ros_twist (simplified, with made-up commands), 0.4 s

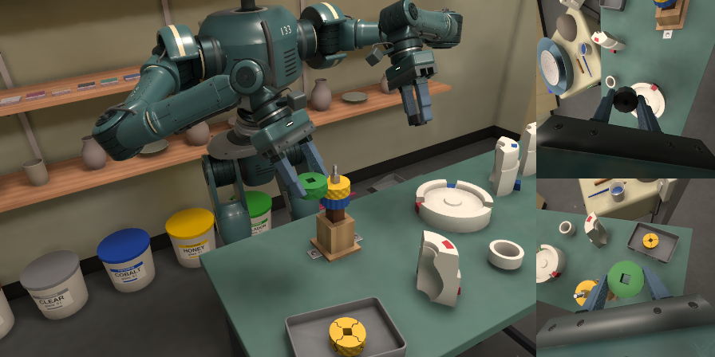R 565 -119 219, 50 25 -83, 44 -90 0, 59. L 510 168 255, 51 -7 -86, -85 12 -51, 37. Base. Camera 1102 -405 580, -81 31 -50, 40 91 -8

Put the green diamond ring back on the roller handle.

right_twist: {linear: {x: -0.079, y: 0.118, z: 0.078}, angular: {x: 0.00, y: 0.00, z: 0.11}}
right_gripper: {position: 0.054}
left_twist: {linear: {x: 0.000, y: 0.000, z: 0.000}, angular: {x: 0.00, y: 0.00, z: 0.00}}
left_gripper: {position: 0.031}
cmd_vel: {linear: {x: 0.000, y: 0.000}, angular: {z: 0.000}}
